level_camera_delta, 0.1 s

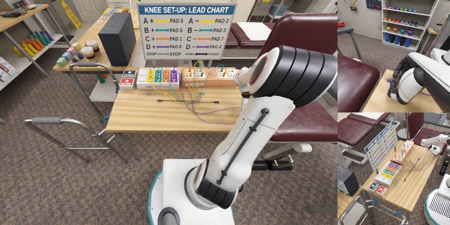R 523 613 369, 45 89 2, 5 0 -100, 2, tips 24 49 154, 26 84 156, 9 61 105, -14 57 93, -30 55 84. Base. Head 0 54. Camera 625, 0 81 58, 100 0 0

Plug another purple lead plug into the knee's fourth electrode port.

R506514498500501500500t500499500i499500500m500500500r500500500l500500500
